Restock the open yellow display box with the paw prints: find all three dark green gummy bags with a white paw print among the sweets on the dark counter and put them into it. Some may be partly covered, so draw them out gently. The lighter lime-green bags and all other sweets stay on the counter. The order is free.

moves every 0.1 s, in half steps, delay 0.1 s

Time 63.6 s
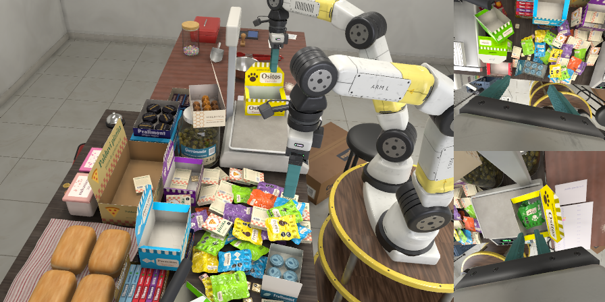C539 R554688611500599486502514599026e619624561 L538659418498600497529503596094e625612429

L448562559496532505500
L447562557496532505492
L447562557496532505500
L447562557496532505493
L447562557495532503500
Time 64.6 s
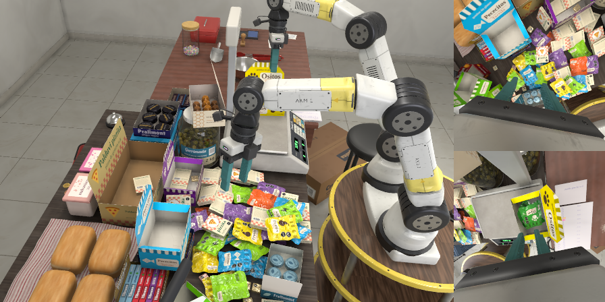C539 R554688611500599486502514599026e619623560 L508694450489599491578514561059e602620438

L447560557493532504500
L447560557493530504493
L447562557492530502500
L446562555492530502495
L445562549494528501500
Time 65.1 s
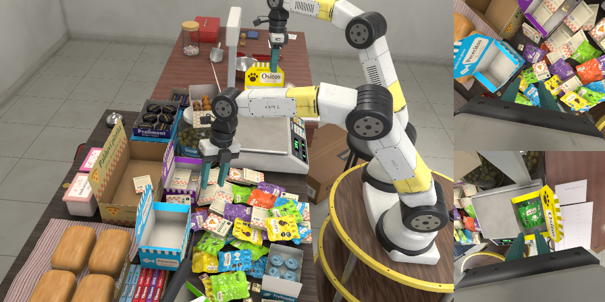C539 R554688611500599486502514599026e619623560 L492711466485598487592519534040e586630447

L446562542494526501500
L446564530493522499500
L446566523495518498500
L446566514495514498500
L447562507497510499500
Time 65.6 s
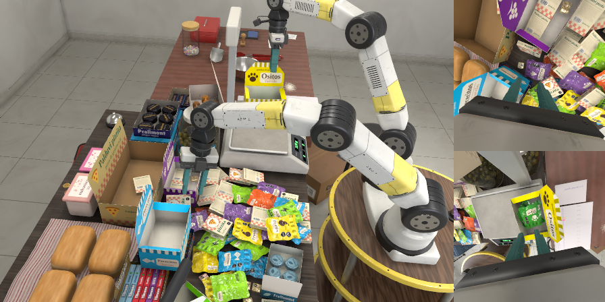C539 R554688611500599486502514599026e619623560 L477729475484597484597518515040e570648455

L448562502497508499500
L455562498498508497500
L466562496
L475558491499502498500
L482548489501502497500
